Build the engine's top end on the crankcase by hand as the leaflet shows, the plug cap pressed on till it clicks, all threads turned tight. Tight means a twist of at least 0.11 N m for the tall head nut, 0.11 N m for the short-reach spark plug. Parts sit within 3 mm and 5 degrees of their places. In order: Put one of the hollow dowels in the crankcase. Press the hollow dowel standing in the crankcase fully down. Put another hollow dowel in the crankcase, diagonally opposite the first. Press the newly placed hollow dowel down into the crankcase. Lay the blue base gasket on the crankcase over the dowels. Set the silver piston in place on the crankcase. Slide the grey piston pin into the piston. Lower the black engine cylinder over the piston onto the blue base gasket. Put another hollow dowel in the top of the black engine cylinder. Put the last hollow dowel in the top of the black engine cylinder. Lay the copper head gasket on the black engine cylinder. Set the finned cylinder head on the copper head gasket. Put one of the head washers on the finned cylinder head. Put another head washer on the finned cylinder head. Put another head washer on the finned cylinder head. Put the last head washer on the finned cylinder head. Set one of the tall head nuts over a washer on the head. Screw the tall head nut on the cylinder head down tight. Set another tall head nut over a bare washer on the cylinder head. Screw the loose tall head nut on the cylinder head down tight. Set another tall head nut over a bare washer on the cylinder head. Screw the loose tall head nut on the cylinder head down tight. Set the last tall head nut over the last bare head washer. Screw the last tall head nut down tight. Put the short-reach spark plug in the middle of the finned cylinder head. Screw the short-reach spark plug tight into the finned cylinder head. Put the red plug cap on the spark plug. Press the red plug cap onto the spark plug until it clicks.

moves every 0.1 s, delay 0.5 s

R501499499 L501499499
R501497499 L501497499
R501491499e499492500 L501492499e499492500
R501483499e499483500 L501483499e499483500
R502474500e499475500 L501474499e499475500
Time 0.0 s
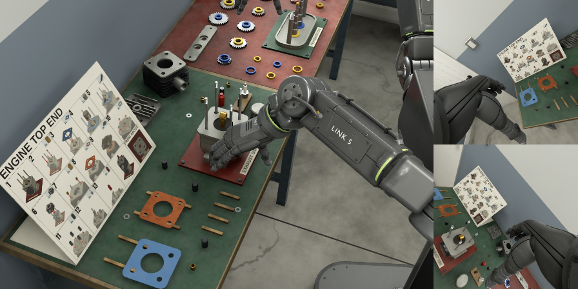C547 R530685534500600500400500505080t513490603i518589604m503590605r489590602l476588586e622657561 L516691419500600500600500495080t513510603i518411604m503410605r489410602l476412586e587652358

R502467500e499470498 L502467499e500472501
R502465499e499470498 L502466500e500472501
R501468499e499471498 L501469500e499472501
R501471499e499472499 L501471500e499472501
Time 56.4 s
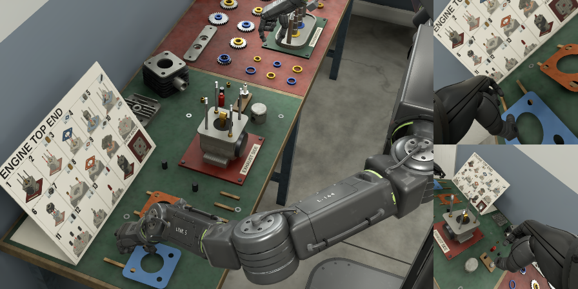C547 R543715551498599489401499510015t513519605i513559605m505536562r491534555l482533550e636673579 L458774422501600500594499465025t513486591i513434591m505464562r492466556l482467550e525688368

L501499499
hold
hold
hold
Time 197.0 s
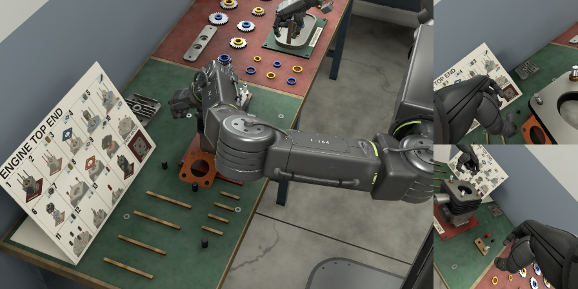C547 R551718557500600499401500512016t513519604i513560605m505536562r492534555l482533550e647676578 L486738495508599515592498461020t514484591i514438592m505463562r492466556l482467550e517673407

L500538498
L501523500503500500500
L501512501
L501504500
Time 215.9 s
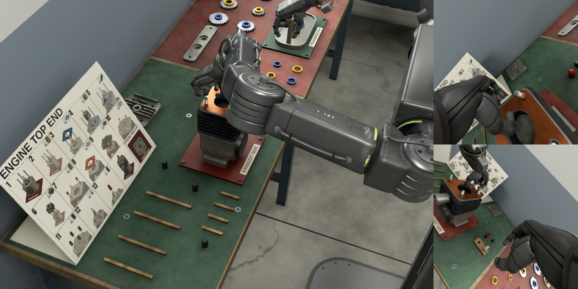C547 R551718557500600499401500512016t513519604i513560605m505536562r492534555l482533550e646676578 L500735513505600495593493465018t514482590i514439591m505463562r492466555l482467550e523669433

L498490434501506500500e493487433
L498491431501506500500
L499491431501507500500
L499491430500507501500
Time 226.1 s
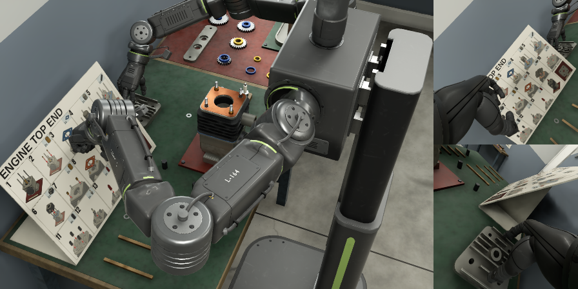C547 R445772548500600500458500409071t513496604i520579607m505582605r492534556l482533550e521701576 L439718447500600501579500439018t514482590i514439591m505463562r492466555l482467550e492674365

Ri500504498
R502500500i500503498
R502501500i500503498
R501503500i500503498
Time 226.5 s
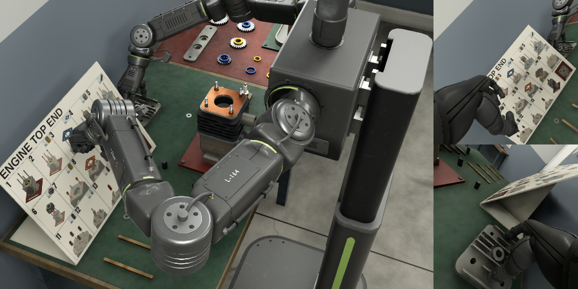C547 R445775548500600500458500409072t513496604i520579607m505582605r492534556l482533550e520703575 L439718447500600501579500439018t514482590i514439591m505463562r492466555l482467550e492674365

R501505500i500504498
R501506500i501504498
R501506500i501504498
R502505500i501504498
R502505500i500504497
R502505500i500505497
Rt500506501i500504499m500498500l500500499
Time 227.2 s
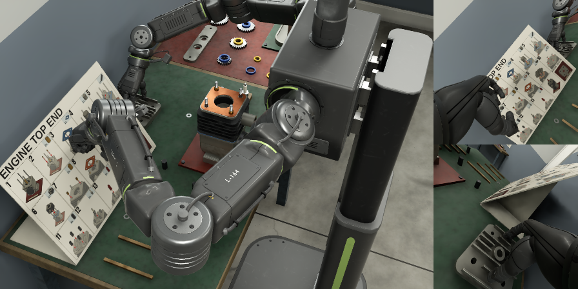C547 R445776548500600500458500409071t513496604i519579607m505582605r492534556l482533550e520703574 L439718447500600501579500439018t514482590i514439591m505463562r492466555l482467550e492674365

R501502499t499500500i500501500m500502500l501500500
Rt500499500i500498500
hold
Rm500503500
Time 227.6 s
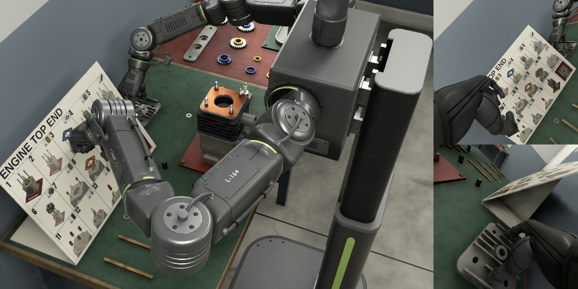C547 R445778548500600500458500409072t513496604i520581607m505582605r492534556l482533550e520705573 L439718447500600501579500439018t514482590i514439591m505463562r492466555l482467550e492674365

Rm500502500
Rt500504500i500495500m500501500
hold
Rt500502500i500495500m500501500
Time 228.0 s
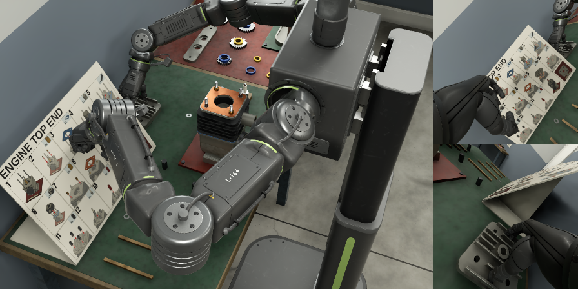C547 R445778548500600500458499409072t512497605i520583606m505580605r492534556l482533550e520705573 L439718447500600501579500439018t514482590i514439591m505463562r492466555l482467550e492674365

Rt500510501i500495501m500495500r500500499l500500499
Rt501530500i499486501m500486499r500500498l500500498
Rt503548492i499477499m500478496r500500497
Rt503550490i498475499m499477496l500500498
Rt504550489i498475498m499476495r500500498l500500498
Rr500500498
Rr500500498l501501498
Rr500500498
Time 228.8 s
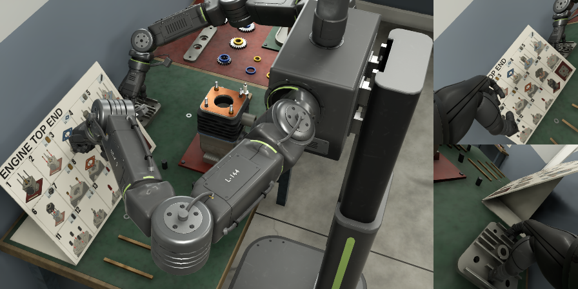C547 R445779548500600499458499409066t513499605i520578606m505578605r492534554l482533549e520706573 L439718447500600501579500439018t514482590i514439591m505463562r492466555l482467550e492674365

hold
R501498499r500500498l500500498
R501492499
R501486500
R501481500r500501499l500501499
R501480500
R502484500
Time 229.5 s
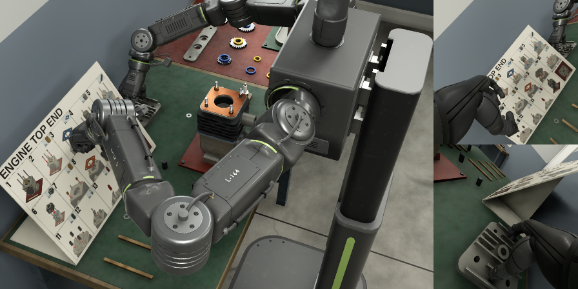C547 R445779548500600500458500409064t513500605i519577606m505578605r492534550l483534545e520705573 L439718447500600501579500439018t514482590i514439591m505463562r492466555l482467550e492674365

Rt502549488r499501499l500501499
hold
R501496500
hold
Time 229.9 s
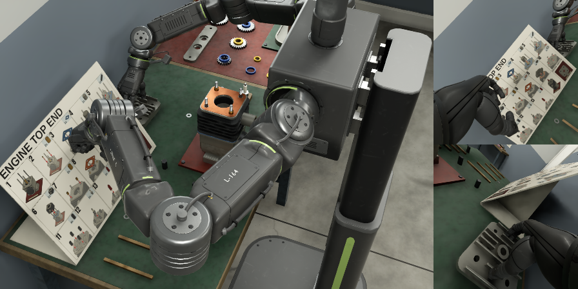C547 R445775548500600500458500409064t513501605i519578606m505578605r492534548l482534544e520704574 L439718447500600501579500439018t514482590i514439591m505463562r492466555l482467550e492674365

hold
R502490500
R502479500e498487505
R501463500e500477509
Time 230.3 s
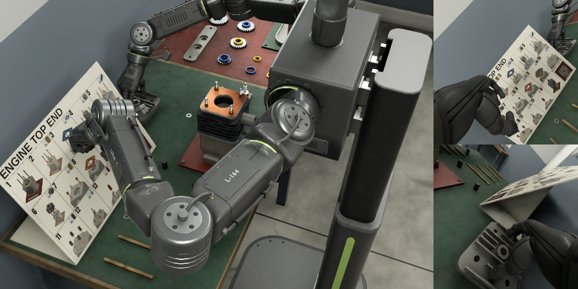C547 R445773548500600500458500409064t513501605i519578605m505578605r491535547l482535543e521702576 L439718447500600501579500439018t514482590i514439591m505463562r492466555l482467550e492674365

R501448500e502469512
R502436500e503465513
R502430500e505463512
R502427500e504463509
R502427500e502464506
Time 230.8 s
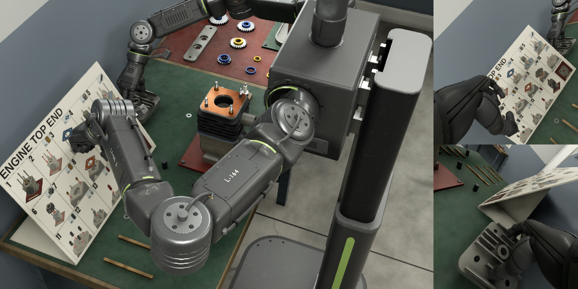C547 R445770548500600500458500409064t513501605i519578605m505578605r491535547l482535543e521701576 L439718447500600501579500439018t514482590i514439591m505463562r492466555l482467550e492674365

R501428499e503466503
R501431499e500468500
R502441499
R502453500
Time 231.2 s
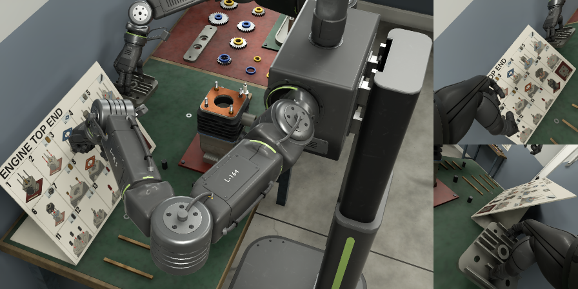C547 R444753548500600500458500409064t512501605i519578605m505578605r491535547l482535543e523690581 L439718447500600501579500439018t514482590i514439591m505463562r492466555l482467550e492674365

R502469500
hold
hold
hold
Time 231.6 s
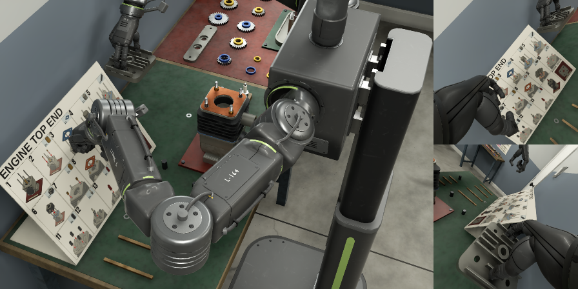C547 R444730548500600500458500409064t512501605i519578605m505578605r491535547l482535543e524678583 L439718447500600501579500439018t514482590i514439591m505463562r492466555l482467550e492674365

R502497500501500500500
hold
hold
B499500500
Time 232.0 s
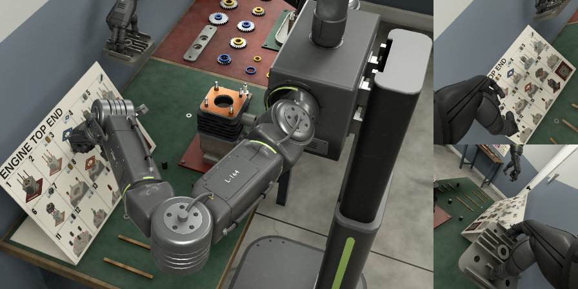C547 R444718548500600500458500409064t512501605i519578605m505578605r491535547l482535543e525673583 L439718447500600501579500439018t514482590i514439591m505463562r492466555l482467550e492674365

B492500500
B480500500
B467500499
B455500499
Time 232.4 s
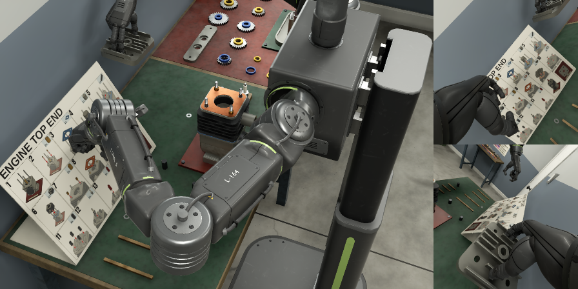C547 R444718548500600500458500409064t512501605i519578605m505578605r491535547l482535543e525672583 L439718447500600501579500439018t514482590i514439591m505463562r492466555l482467550e492674365

B446500499
B440500499
B438500499
B439500499
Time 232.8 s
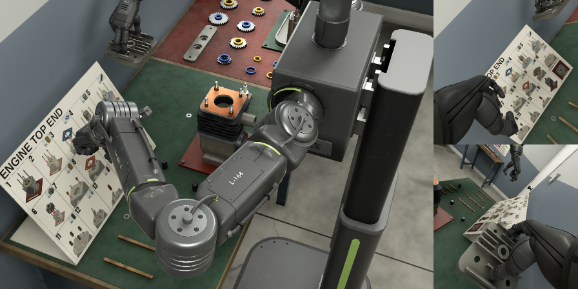C547 R447719547501600500458501409064t512501605i519578605m505578605r491535547l482535543e529672582 L441718446501600500579500439018t514482590i514439591m505463562r492466555l482467550e496674363

B443500499
B449500499
B459500500
B471500500
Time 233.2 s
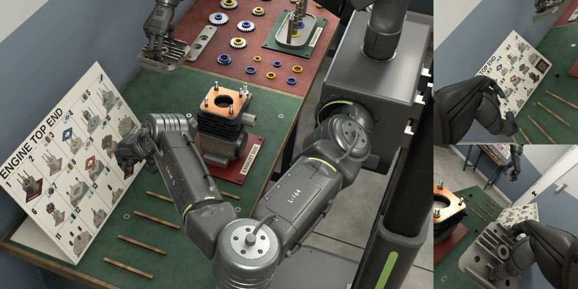C547 R473717537500600501458501409064t512501605i519578605m505578605r491535547l482535543e550672574 L467717436500600501579500439018t514482590i514439591m505463562r492466555l482467550e517675355

B484500500
hold
hold
hold
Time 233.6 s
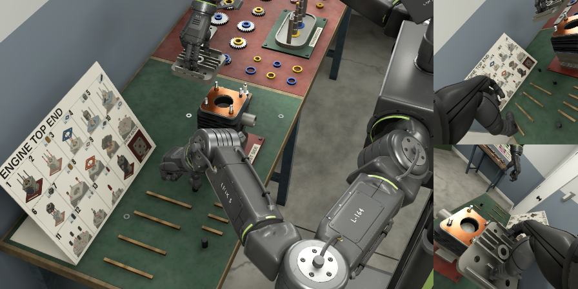C547 R495717528500600501457501409064t512501605i519578605m505578605r491535547l482535543e573672564 L489717427500600501579500438018t514482590i514439591m505463562r492466555l482467550e539674346

hold
hold
Rt502549489i499474498r500501499
hold
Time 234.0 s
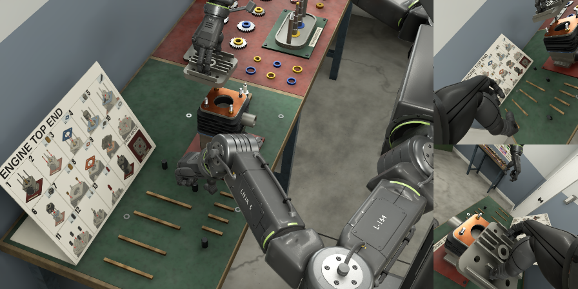C547 R500718526500600501458501409064t512501605i519578605m505578605r491535547l482535543e581673560 L495718425500600501579500438018t514482590i514439591m505463562r492466555l482467550e547674343

R500499500
hold
hold
hold
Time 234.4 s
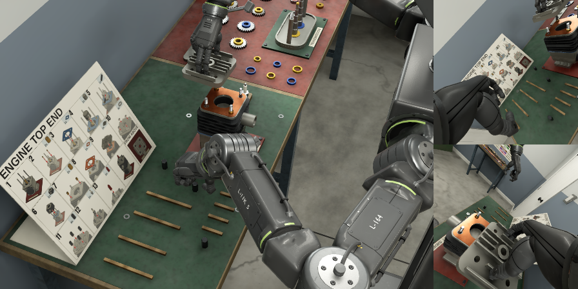C547 R500718526500600501458501409064t512501605i519578606m505578605r491535547l482535543e581672561 L494718425500600501579500438018t514482590i514439591m505463562r492466555l482467550e547674343

R509496489500499500500
R514495478499498500500
R521494464499496500500
R525494457499495500500t505549489m500475495
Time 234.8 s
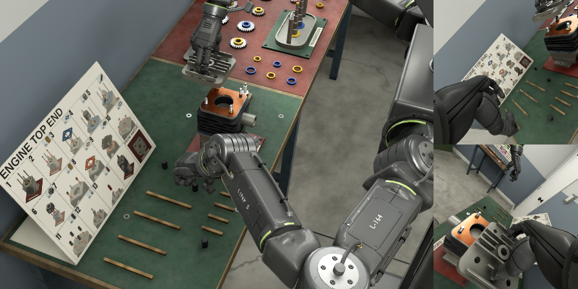C547 R500718526500600501458501409064t511501605i520578606m505578605r491536547l482536542e581672561 L494718425500600500579500438018t514482590i514439591m505463562r492466555l482467550e547674343

R524499461499495500500
R518504472e502498501
R511505485
R505503494
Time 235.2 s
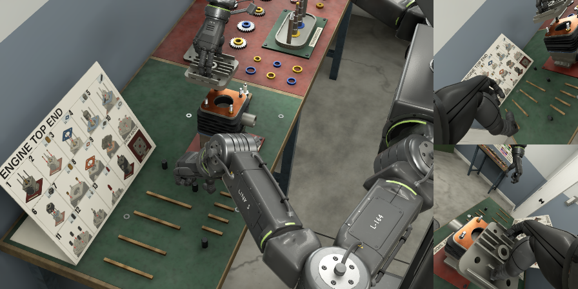C547 R502718522500600500459500409064t511501605i520578606m505578605r491536547l482536542e581672561 L494718425500600501579500438018t514482590i514439591m505463562r492466555l482467550e547674343

hold
hold
hold
Rt506549489
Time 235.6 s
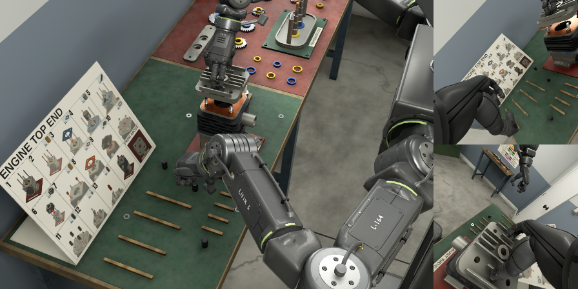C547 R509718511500600500463500407064t511501605i520578606m506578605r491536547l482536542e583671563 L494718425500600501579500438018t514482590i514439591m505463562r492466555l482467550e547674343

hold
hold
hold
hold
hold
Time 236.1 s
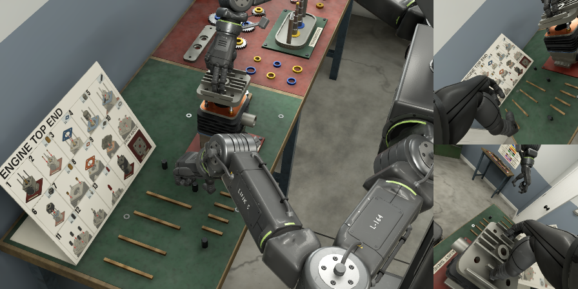C547 R509719510500600499463499407064t511501605i520578606m506578605r491536547l482536542e583671563 L494718425500600501579500438018t514482590i514439591m505463562r492466555l482467550e547674343

hold
R502502500499500501500
R501506500
R501506500
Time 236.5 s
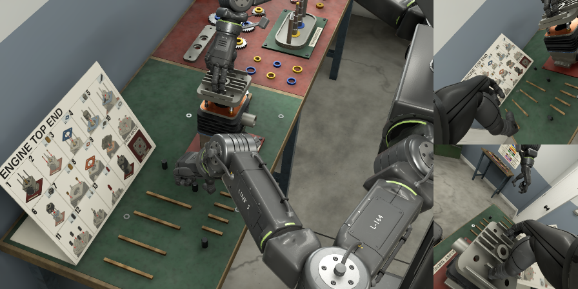C547 R509719510500600499463499407064t514501605i520578606m506578605r491536547l482536542e583671563 L494718425500600501579500438018t514482590i514439591m505463562r492466555l482467550e547674343

R501503500500501501500
hold
hold
hold
hold
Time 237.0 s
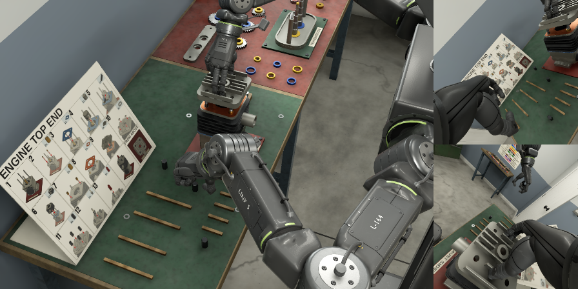C547 R509721510500600499463499407064t514501605i520578606m506578605r491536547l482536542e583672563 L494718425500600501579500438018t514482590i514439591m505463562r492466555l482467550e547674343

hold
hold
Rt502549489
hold
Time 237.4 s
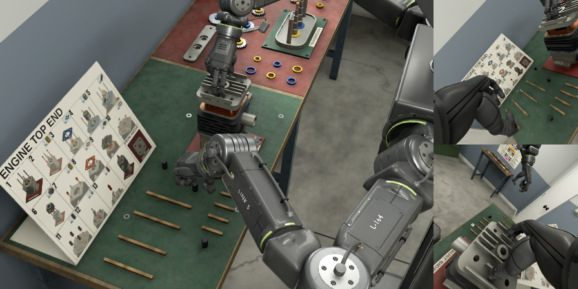C547 R509722509499600499463498407064t514501605i520578606m506578605r491536547l482536542e583673563 L494718425500600501579500438018t514482590i514439591m505463562r492466555l482467550e547674343

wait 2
R502497500501500501500
hold
R502497500502499502500
hold
R502497500502500502500
